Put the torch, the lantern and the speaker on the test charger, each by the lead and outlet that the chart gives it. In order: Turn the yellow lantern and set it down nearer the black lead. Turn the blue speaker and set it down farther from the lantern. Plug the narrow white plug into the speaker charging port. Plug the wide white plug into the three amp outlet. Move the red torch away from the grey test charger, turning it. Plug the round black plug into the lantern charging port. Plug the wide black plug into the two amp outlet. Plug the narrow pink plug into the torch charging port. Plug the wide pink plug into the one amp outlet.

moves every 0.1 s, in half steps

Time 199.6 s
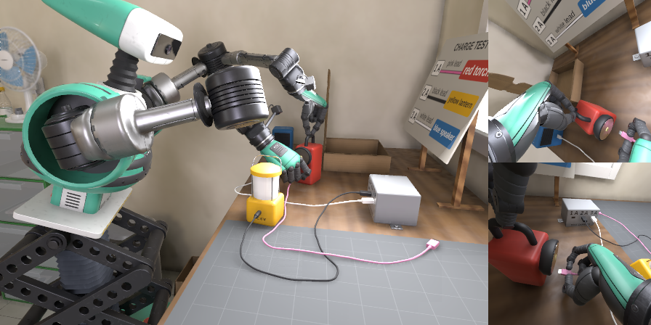C517 R536579471529590532568504427001t517535607i524556608m507545562r490543556l478542551e497514394 L548548489494598520408503461000t513461624i517447624m507456571r490460563l478461557e477497539

R511498515494516515500 Lm500500501r500500501
R511500515494516515500 Lt502498500i500500501
R508500513495512511500 Lt502494498i500504499m500500499r500500499l500500499
R506500509496508509500 Lt503490497i502508498m500500497r500500497l500500498
R504500508498506506500 Lt503491497i501506498l501500497
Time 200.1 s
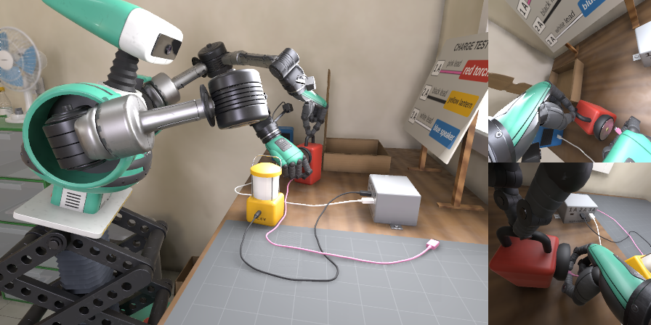C517 R537579474522594525558508419001t518535607i522556608m507545562r490543556l478542551e497515402 L548548490494598520408502461000t513460623i517448624m507456570r490460562l479461556e477497539

Lt503494498i501504499m500500497r500500497
Lt503497499i500502499m500500497r500500497l501499498
Lt503498500i500501500m500500497r500499498
Lt503499500i500500501m500500499l500499499
Rt504513493 Lm500500501r500499501
R504500501497498501500 Lt503499500i500499500l500500501
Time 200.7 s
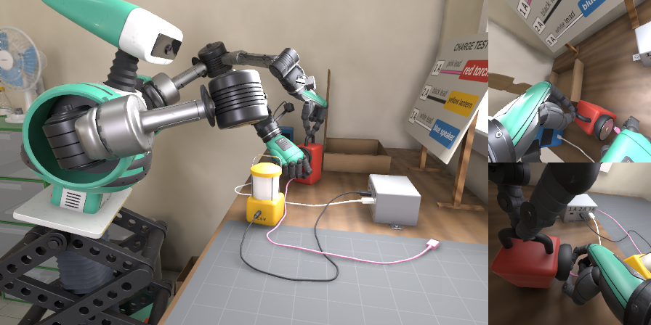C517 R538579474522594525557508419001t518535607i522556608m507545562r490543556l478542551e497516403 L548548490494598520408502462000t513460624i517448625m507456567r490459559l479460554e477497539

R506500502494494501500 Lt503500500i500498500m500500502r500500502l500500502
R507500505494490501500 Lt502500500m500500502r500500502
R507502505494488501500 Lm500500503r500501502l500501502
R505502503494492501500 Lt502498500i500500501
R503500502497496501500 Lt502497499i500502500m499500500
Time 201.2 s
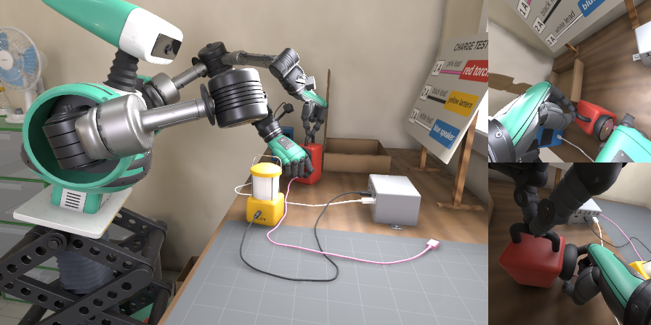C517 R538579475519596522563505423001t519535607i522556608m507545562r490543556l478542551e497515403 L548548490494598520408502462000t513461624i517448624m507456571r490460562l479461556e477497539

Lm500500498r500499499l500499499
Lt502498499i500501500r500499498
Lt502499500i500499500
Li500498500r499500500
R503502502500498500500 Lt502500500m500500501r500501501l501501501
R505502503499496502500 Lt502499500i500499501m500500502r500501502
R507502505 Lt503495499i501503500m500500501r500500501
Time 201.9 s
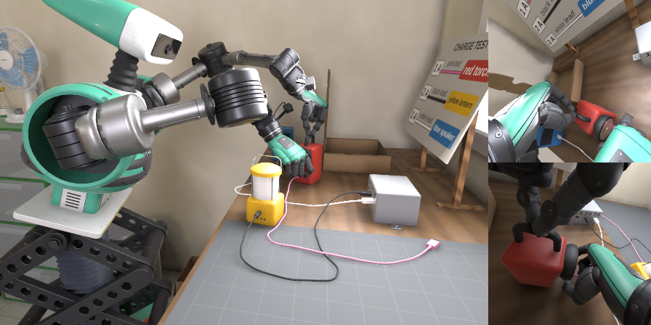C517 R539579475519596522564505424001t519535607i522556608m507545562r490543556l478542551e497515404 L548548490494598520408502462000t513461624i517447624m507456570r490460562l479461556e477497539

R504502505 Lt503491497i501507498m500500497r500499498l500499498
R504502505 L497524501t503493498i501505499
R504502505 Lt502496499i500503499r500500497l500499498
L496524499t503498500i500501500m500500498r500499498l500499498
R504502505t504514492i499487491 Lt503499500i500499500m500500499l500500499
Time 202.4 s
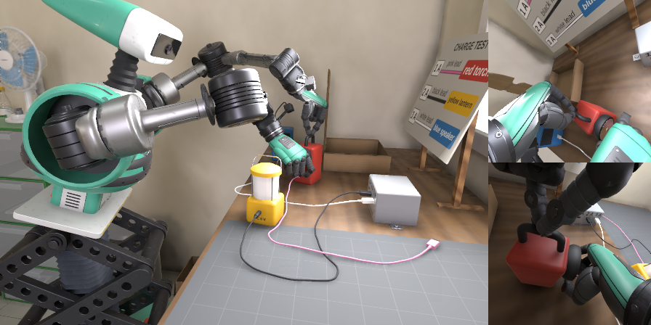C517 R539579476518596522565505424001t519535607i522556608m507545562r490543556l478542551e497515404 L548548490494598520408503461000t512459624i517448624m507456567r490459559l478459554e477497539

R505502506t505517490i500485489 Lt503500500m500500501r500500501l500500501
R507502505t505519489i501483488 Li500499500m500500503r500501502l501501502
R505502503i503484489l500500499 Lt503501500r500501503l501501502
Ri503485490 Lt502500500m499500503l500501502
Rt502522486i504483489 Lt502497499i500503499m499500501l500500501
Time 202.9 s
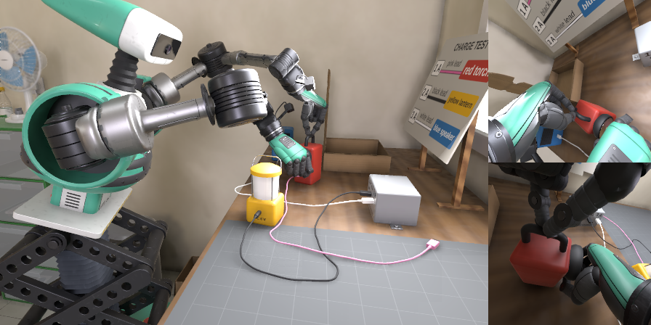C517 R539579477518596522565505424001t522534607i519556607m507545562r490543556l478542551e497515405 L548548489494598520408503462000t513460624i516446624m507456569r490459561l479460556e477497539

Rt502524483i505481486 Lt503493498i501506498m500500498r499499499l500499499
Rt502526481i505479484 Lt502492498i501508498r500500497l501499498
Lt503491497m500500497r500500497l501499498
R502502497 L499524502t503493498m500500497r500499497l500499498
R499502494i505479485 Lt503496498i501505498m500500497l500500498
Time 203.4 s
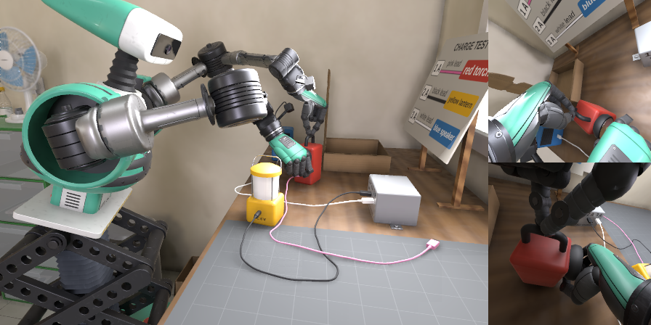C517 R539579477518596522565505424001t522534608i519555607m507545562r490543556l478542550e497515405 L548548489495598520408503462000t512458623i517447625m506456566r490458559l479459553e477497539

R492504487500500500500t501525481i504481487 Lt503498499i500503499l500500498
R486502481t501523482i502490496m500501499r500501499l500501500 Lt503499500i500501500m500499500l501500500
R480502469t497515490i499497505l500501499e498484472 Lt503499500m500500502r500500502l500500501
R476500464i500497505e497484466 Lr500501502l500501502
R477502470t498518487i500494503l501500500 Lt503500500i500499500m500501503r500501502l500501502
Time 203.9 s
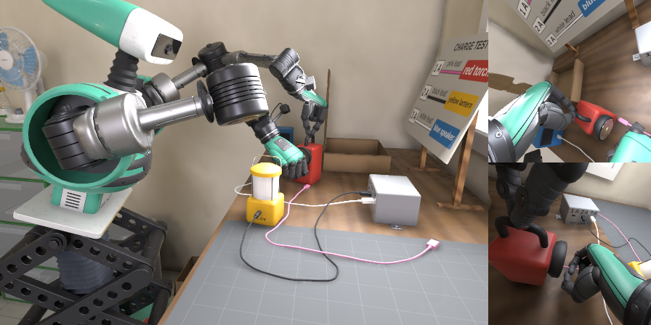C517 R536579472519596522565505424000t521538608i521545598m507546562r490544555l478543550e497513399 L548548490494598520408503461000t513460623i517448624m506455566r490458559l479459553e477497539

R483502476t499515491i500499505m500499501r500499501l501499501 Lr500501502l501501502
R488502482t498511494i499502507m500499503r500499503l501499503 Lt503501501i500498501m500500503r500500502l501500502
Rt497507496i498506508m500499506r500498505l501498504 Lt502498500i500501500m500500502r500500502
Rt497505497i498507508m500499507r500498506l501498505 Lt503495499i501504499m499500500r499500500
R502502501i498506507m500499507r500498506l501498505 L498524503t502496499i500502500m500500498r500500498l500500499
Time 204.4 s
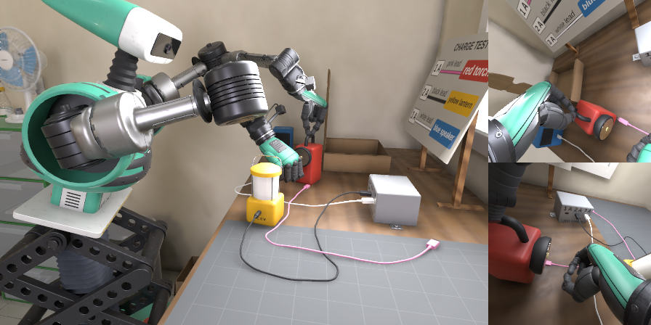C517 R532579467519596522565505424000t520537611i521545601m507544566r490542559l479541553e497512395 L548548489494598520408503461000t513461624i517447624m506456570r490459562l479460556e477497539

Rt498506496m499500505r500499505l500499504 Lt502498499i500501500
Rm499500504l500500503 L502502501500500500500r500500499
Rr500500502l500500502 Lr500500501
Rt499507494i499504505m500500502 Lt502498500m500500501
R500498500m500500501 L500502500i500499500l500500501
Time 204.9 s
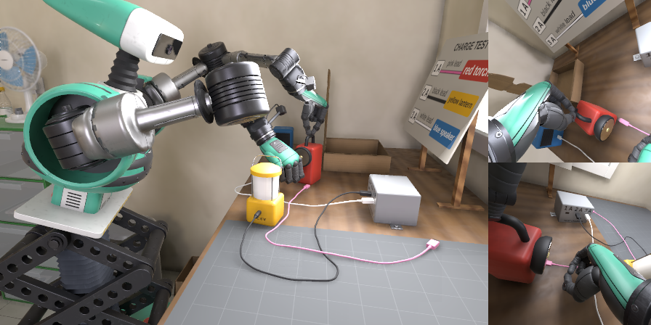C517 R533579467519596522565505424000t518537611i521546602m506543573r490540565l479539559e497512395 L549548490495598520408503462000t513461624i517448624m507456568r490459561l479460555e477497539

Ri499503505m500500499r500500499l500500499 Li500499500
Lt502499500
hold
Rt499506495i498505506 Lt502500500i500499501m500500501r500500501
Rm500500501r500500501l500500501 Ll501500501
Lt502500500i500499500m500500502r500500502
Rt499508494i499503505r499500500l501500500 Lt502500500l500500501
Rm500500499r500500499 Li500498500m500500502r500501501
Rl500500499 Lr500501501l500501501
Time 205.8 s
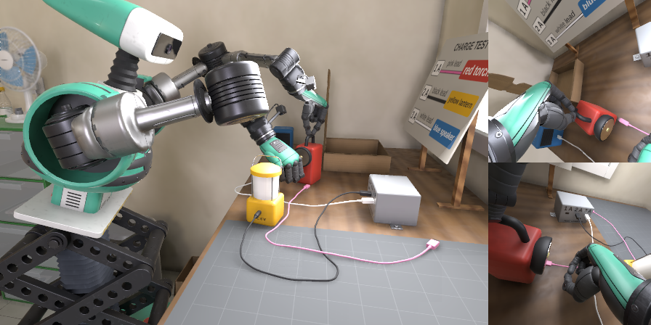C517 R533579467519596522565505424000t518537611i521546602m506543572r490540564l479539558e497512395 L549548490494598520408503462000t513461624i517445625m506456572r490460564l478461557e477497539

Rr500500499
Lt502499500i500501500
Lt502498499i500502499m500500499r500499499l501500499
Lm500500498r500499498
Li500501500l500499499
Lt502495499i500503499m500500498l500499499
Lt503491498i501507498m500500497r500500498l500499498
Lt502490497i501508497m500500497r500500497l500499498
Lt503493498i501505499m500500497l500499498
Lt502496498i500502499m500500497r499500497l500499498
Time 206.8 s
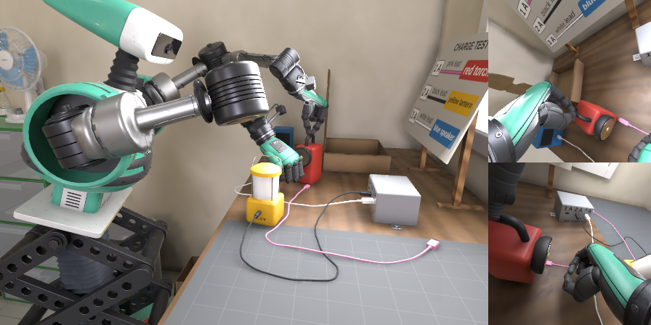C517 R532579467519596522565505424000t518537611i521546602m506543572r490540564l478539558e497512395 L549548490494598520408503462000t513459623i517449624m507456567r490459560l478459554e477497539

Lt502498499i500501500r499499498
Lt502499500i500499500m499500500r500499500
Lt502499500i500498500m500500502l501501501
Lt502500500m500500503r500500503l501501502
Li499498501m500501503r500501503l501501503
Lt503498499i500501500
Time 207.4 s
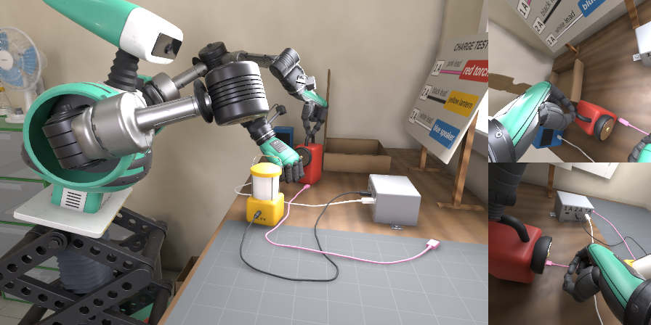C517 R532579467519596522565505424000t518537611i521546602m506543572r490540564l478539558e497512395 L549548490494598520408503462000t513461623i517447624m506456568r490458560l479460554e477497539

Lt503493498i501505498m500500499r500500499l500500499
Li501505498m500500497r500500497
Lt503494499l500500498
Lt503494498m500500497r500499497l500499498
Ll500499498
Lt502496499i500502500m500499498
Lm500499500
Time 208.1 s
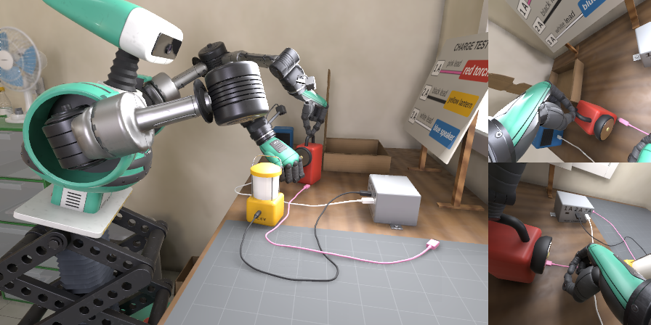C517 R532579467519596522565505424000t518537611i521546602m506543572r490540564l478539558e497512395 L549548490495598520408503462000t513460623i517449624m506456564r490458557l478459552e477497539

Lt502497500i500501500
Lt502498500i500499500m500500502r500500501l501500501
Lt503499500m500501503r500500502l501501502
Lt502500500i499498501m500501503r500501503l500501503
Lm500500503r500501503l500501503
Lt502500500m500500503r500501503
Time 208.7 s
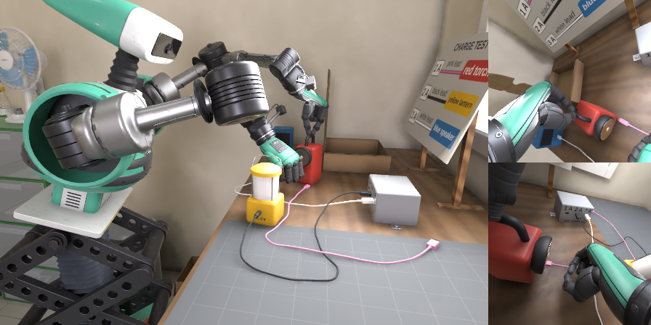C517 R532579467519596522565505424000t518537611i521546602m506543572r490540564l478539558e497512395 L549548490495598520408503462000t513461624i517447625m506456568r490459561l478460555e477497539

Lt502500500i500498500m500500503l501500502
Lr500500502
Lt502500500m500500502
Lr500500502l500501501
hold
Lt502501500
hold
Lt502500500
Lt502497500i500501500m500500499r500500499
Lt502495499i500503499m500500497r500500497l500499498
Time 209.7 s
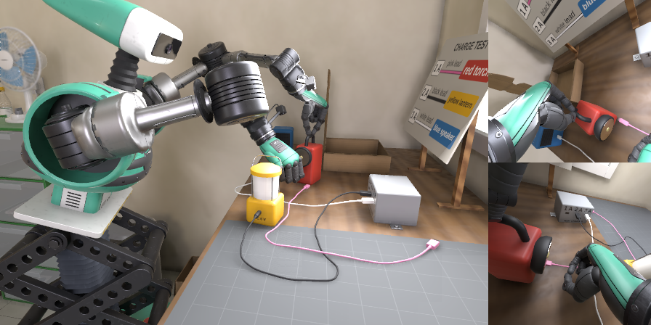C517 R532579467519596522565505424000t518537611i521546602m506543572r490540564l478539558e497512395 L549548490495598520408503462000t513461624i517447624m506456572r490459564l479461558e477497539

hold
R502500501501498498500t500507495i499504506 Lt502497499i500501500m500500497r500500497l500499498
R508500503503494495500t499501497i498509506m500500501r500500501 Lt502499499r499499498
R517502504507490493500t499495496i497516506m500500502l501500501 Lt502499500i500499501m500500499r499500500
R523504506510486490500t499490497i497519506r500500502l501500502 Lt502500500m500500501l501500501
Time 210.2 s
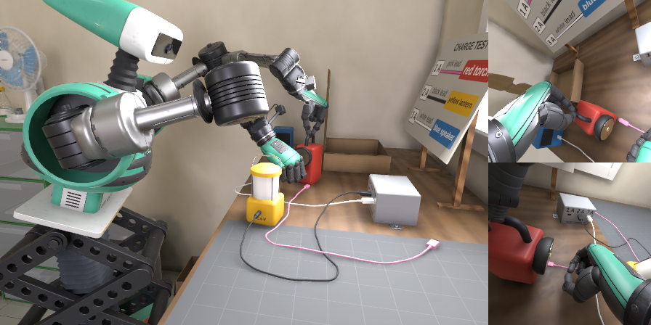C517 R534579468520595525568505427000t518537608i519555607m506543573r490540565l478539558e497512394 L549548490495598520408503462000t513461624i517448625m506456568r490459560l478460555e477497539

R527506507512482486500i498512501 Li500498500m500500502r500500502
R527506507513480485500t500494500 Lm500500503l500501502
R529506508513482485500t500498499 Lr500500502
R529506508512482486500 Lm500500502
R526510508511486488500t500500499 Lt502497499i500501500m500500501
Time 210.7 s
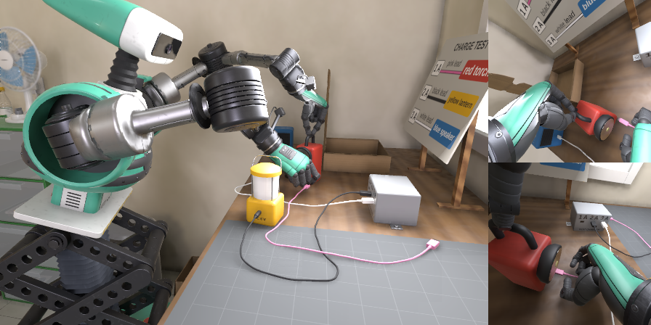C517 R541581470526589538579503438013t517527607i517567608m506543574r490540566l479539560e497514388 L549548490494598520408503462000t513461624i517447624m506456571r490459563l478461557e477497539

R519518511507490493500 Lt502495499i500503499m500500498r500500498l501499498
R514522512 Li500504499m500500497r500500497
R511518512 Li500503499m500500497l501499498
R506516509 Lt502497499i500501500m500500497r500499498l500499498
R502516504 Lt502498499i500499500l500500499
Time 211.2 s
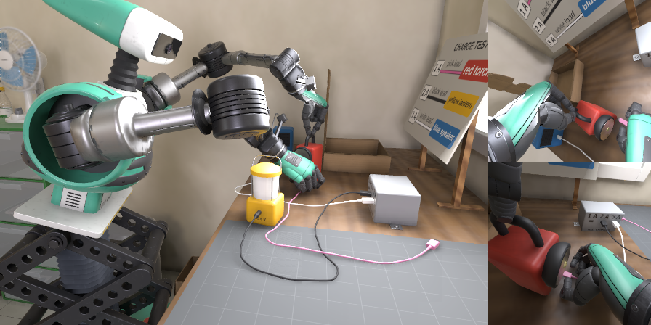C517 R545585473527587542581503442013t517527606i517567608m506543574r490540566l479539560e497518389 L549548490495598520408503462000t513461624i517448624m506456569r490459561l479460555e477497539

R500516500 Lt502499500m499500500r500499500
R500512500 Li500498500m500500502r500500502l500501501
R500510500 Li500499501r500501502l501501502
R500508500
hold
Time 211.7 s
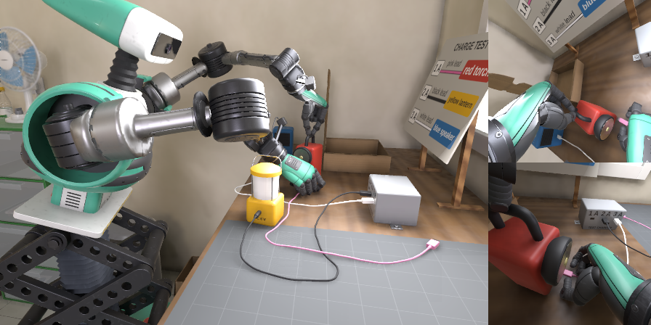C517 R545587473528586542581502442012t517527606i517566607m506543574r490540566l479539560e498519389 L548548490495598520408503462000t513461624i517447625m506456569r490459562l479461556e477497539

hold
Lt502500500m500500501
Rt500503500i500498501 Li500498500r500500501
R500504500t500505500i500496501 Lm500500502l500500501
Li499498500r500500501
Rt500503500i500496501 Lr500500501l500500501
Ri500496501 Lt502500500m500500501r500500501
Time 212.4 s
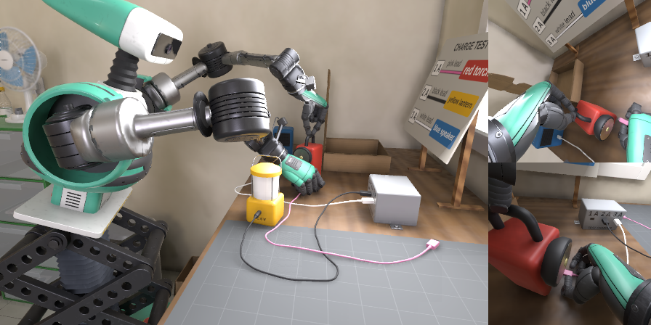C517 R545587473528586542581502442006t518532606i518563607m506543574r490540566l479539560e498519389 L549548490494598520408503462000t513461624i516446625m506456571r490459563l479461557e477497539

Rt500502500i501496500
R497506501t500502500i501495500 Lt502499500i500501500
Rt500503500i500495500 Lt502498500m500500499r500500499
Rt500501500i499500500 Lt502497499i500502500m500500498l500500499
Rt500500499i500499499r500500499l500500499 Lt502498499i500501500r500500498
